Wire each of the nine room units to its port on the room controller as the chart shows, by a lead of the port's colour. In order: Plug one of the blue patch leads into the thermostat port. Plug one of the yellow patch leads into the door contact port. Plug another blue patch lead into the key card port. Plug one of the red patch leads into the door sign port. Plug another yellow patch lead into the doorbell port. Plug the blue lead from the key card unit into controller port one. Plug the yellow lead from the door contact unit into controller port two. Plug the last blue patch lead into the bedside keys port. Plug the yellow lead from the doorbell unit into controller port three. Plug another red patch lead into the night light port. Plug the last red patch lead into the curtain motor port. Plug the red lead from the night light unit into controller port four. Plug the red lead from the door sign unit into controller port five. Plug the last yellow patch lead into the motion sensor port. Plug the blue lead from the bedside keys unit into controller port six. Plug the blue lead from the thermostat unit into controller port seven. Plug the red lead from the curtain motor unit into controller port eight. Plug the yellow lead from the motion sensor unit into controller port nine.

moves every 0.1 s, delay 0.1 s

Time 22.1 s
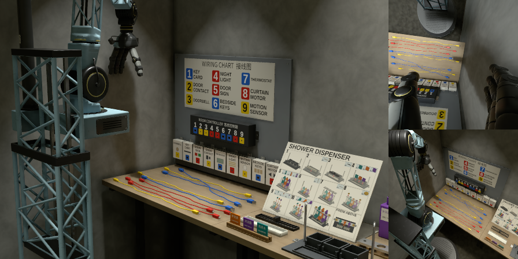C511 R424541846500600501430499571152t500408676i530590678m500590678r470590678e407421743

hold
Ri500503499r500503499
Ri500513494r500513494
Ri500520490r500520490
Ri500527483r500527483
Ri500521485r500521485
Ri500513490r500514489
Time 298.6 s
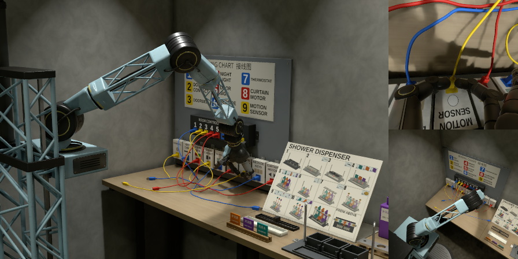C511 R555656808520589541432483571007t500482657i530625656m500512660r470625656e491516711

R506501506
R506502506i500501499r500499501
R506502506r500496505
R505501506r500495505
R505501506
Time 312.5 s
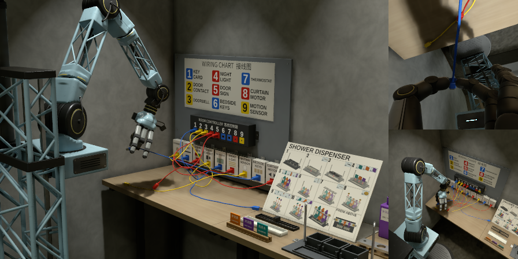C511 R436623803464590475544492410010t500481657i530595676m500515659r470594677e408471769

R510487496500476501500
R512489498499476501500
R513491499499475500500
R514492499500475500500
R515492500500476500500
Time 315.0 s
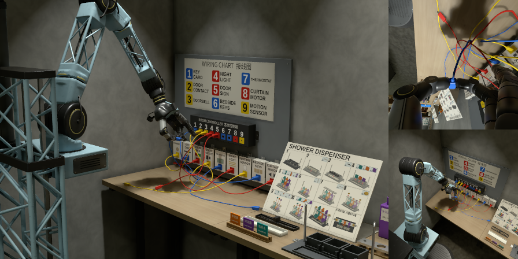C511 R485615808542589482546496589010t500481657i530595676m500515659r470594677e409466759

R522501504500476500500
R522502504500476500500
R522502504501476500500
R522502504501477500500
R522501504501477499500
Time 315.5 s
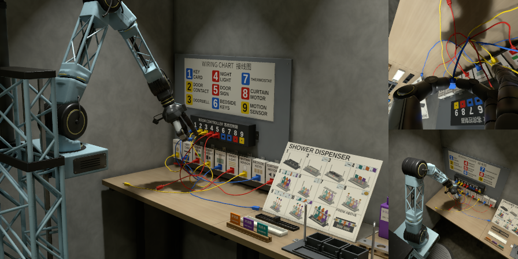C511 R497616810546589501503497600010t500481657i530595676m500515659r470594677e415466754

R522501504500477499500
R520501504500478500500
R520502503501479501500e522502485
R518502502501481500500
R515501503501484500500
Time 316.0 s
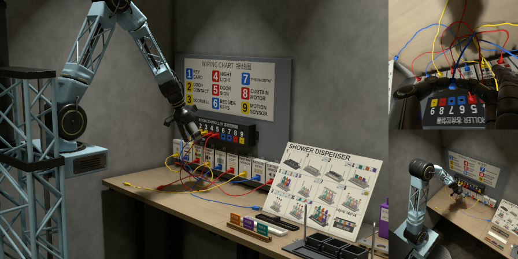C511 R508617813542589519463497593010t500481657i530595676m500515659r470594677e426467748

R514501503501486500500e524504481
R515501503501486500500e524505481
R514501504500486500500e527507479
R514500505501489500500e526507480
R514500507501493501500
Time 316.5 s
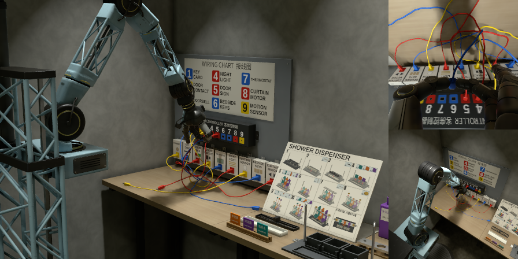C511 R515617815537588529440498580010t500481657i530595676m500515659r470594677e439470738

R510501507501496501500m500477486
Rt500512493i500498501m500481490r500499500
Rm500482490
Rt500509495i500497502m500487494r500497501
Rt500507496i500499501m500489495r500499501
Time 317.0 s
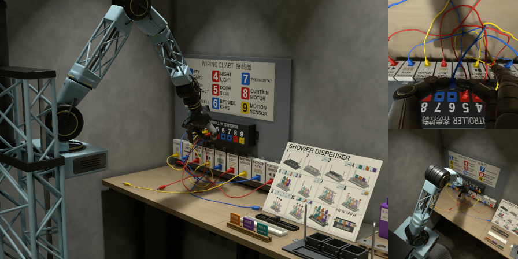C511 R518617817534588532436497577010t500481657i530593677m500515660r470593677e443471735

Ri500515492r500515493
Ri500517491r500517491
Ri500517490r500517490
Ri500516489r500516489
Ri500515488r500515488
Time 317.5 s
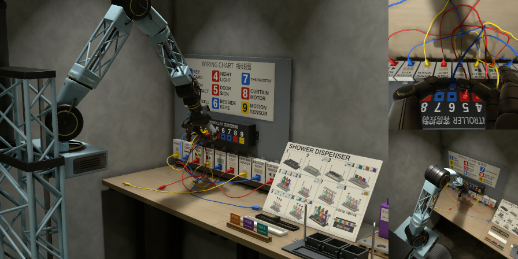C511 R519617817534588532436497577011t500481657i530610668m500515660r470611668e443471735

Ri500512491r500513489
Ri500507494
Ri500504497
hold
hold
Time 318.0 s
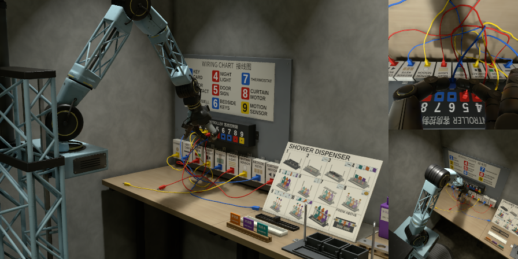C511 R518617817534588532436497577011t500481657i530624658m500515660r470626655e443471735

R506499505501500501500
R511499509502499502500
R515499512503498503500
R515499513503498503500
R515498513504498503500
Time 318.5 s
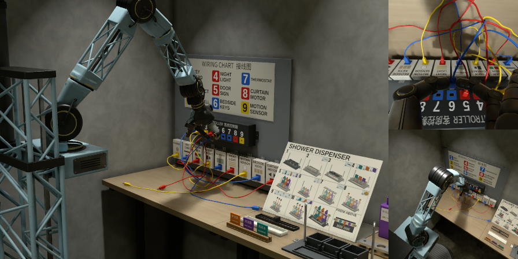C511 R523617821531588535435493576011t500481657i530626656m500515660r470626655e452476731

R514499512504498503500
R512499508
R508500506
R503500505501501499500
R501500503502502499500
